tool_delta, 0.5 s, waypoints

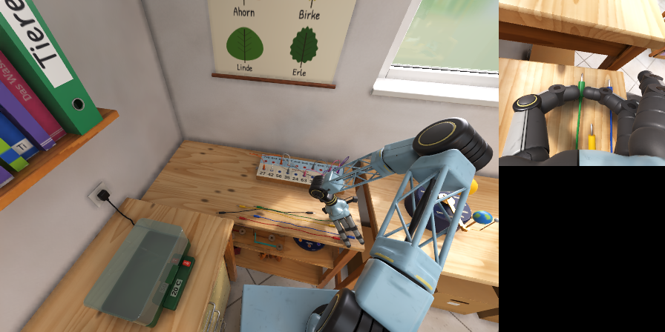R 498 913 488, 66 70 -28, -24 -16 -96, 4, tips 0 -16 159, 30 104 171, 0 12 161, -30 106 171. Base. Camera 934, 0 72 70, 100 0 0

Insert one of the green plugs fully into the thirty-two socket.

R526465419516473512496t500514491i500491504m500477484r500502499 B500500500
